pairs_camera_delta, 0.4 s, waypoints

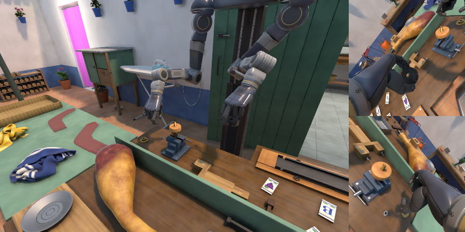R -83 29 814, 5 89 46, -28 46 -85, 29, tips 16 16 109, 16 76 108, 6 43 74, -10 40 66, -22 39 59. L 228 14 645, 4 89 46, 84 -28 47, 52, tips 16 -12 124, 24 -79 125, 6 -79 125, -10 -43 56, -22 -42 51. Base. Camera 555, -4 -88 -46

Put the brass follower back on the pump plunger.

R: position x=-63 y=+46 z=+68 rotation rx=+0.8 ry=+9.5 rz=+5.1 grip=-7 thumb thumb_x=+0 thumb_y=+6 thumb_z=-3 index index_x=+0 index_y=-5 index_z=-2 middle middle_x=+0 middle_y=+0 middle_z=-2 ring ring_x=+0 ring_y=+0 ring_z=-2 little little_x=+1 little_y=+0 little_z=+0 | L: position x=+0 y=+0 z=+0 grip=-15 thumb thumb_x=-1 thumb_y=-13 thumb_z=-1 index index_x=+0 index_y=+5 index_z=+0 middle middle_x=+0 middle_y=+7 middle_z=-2 ring ring_x=+0 ring_y=+0 ring_z=+0 little little_x=+0 little_y=+0 little_z=+0 | base forward=+0 left=+0 turn_left=+0.0
